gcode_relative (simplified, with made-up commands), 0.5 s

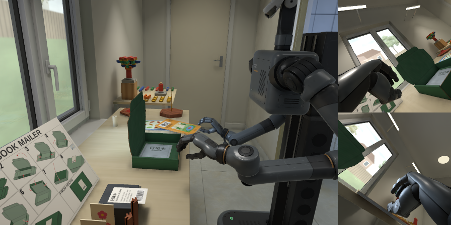R 333 -361 735, 90 -34 -26, 23 -11 97, 26, tips 17 26 124, 25 68 124, 6 68 125, -14 68 121. L 440 268 868, 65 -40 -64, -54 34 -77, 20, tips 17 -29 123, 25 -65 125, 6 -65 124, -14 -65 121. Base. Camera 467 1025 1242, 5 -96 -29, -100 -6 1

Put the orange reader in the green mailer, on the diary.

T1 G91 G1 X-3.8 Y-1.5 Z-22.1 A-0.8 B0.1 C-1.0 S25.9
T2 G91 G1 X0.0 Y0.0 Z0.0 A0.0 B0.0 C0.0 S20.5
